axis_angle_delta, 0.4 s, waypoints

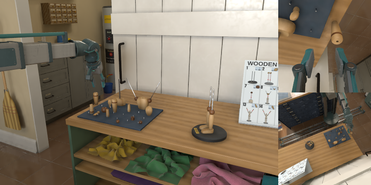R 784 -100 128, 40 14 -90, -34 94 0, 38. Base. Camera -230 -880 474, 84 45 -30, 46 -89 -2

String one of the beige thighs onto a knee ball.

position: 1.3 3.6 -2.2; rotation: 0.56 0.82 -0.10 0.3
base: 0.0 0.0 0.0
